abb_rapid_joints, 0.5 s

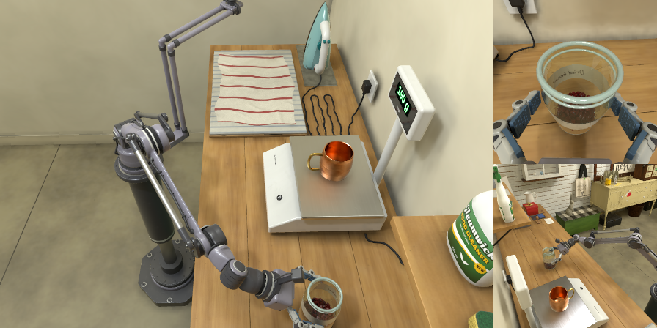R joints 12 56 112 53 56 -67, 773 -6 71, 68 53 -50, 62 -79 0, 106. Camera 872 -368 952, -45 48 -75, 73 69 0
MoveAbsJ [12.2,55.8,111.7,53.1,56.4,-67.4], vmax, fine, tool0;
g_MoveTo 106.0;

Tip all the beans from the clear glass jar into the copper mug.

MoveAbsJ [11.3,57.9,111.1,52.7,55.6,-66.8], vmax, fine, tool0;
